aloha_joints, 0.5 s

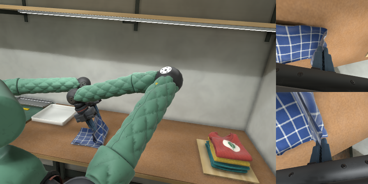R joints 122 27 -115 120 105 -95 86, 614 -93 110, 4 -45 -89, -6 -89 44, 2. L joints 100 30 -90 101 112 -69 -113, 735 -77 132, -9 -44 -89, -3 -89 45, 2. Torso joints 446. Base. Camera -256 -395 680, 93 7 -35, 11 -99 7
[1.739, 0.517, -1.578, 1.767, 1.958, -1.206, -1.979, 0.02, 2.136, 0.479, -2.009, 2.098, 1.835, -1.662, 1.505, 0.02, 0.446, 0.000, 0.000, 0.000]

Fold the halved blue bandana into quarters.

[1.645, 0.645, -1.538, 1.827, 1.972, -1.118, -2.074, 0.00, 2.103, 0.322, -2.032, 2.028, 1.852, -1.729, 1.566, 0.00, 0.448, 0.000, 0.000, 0.000]
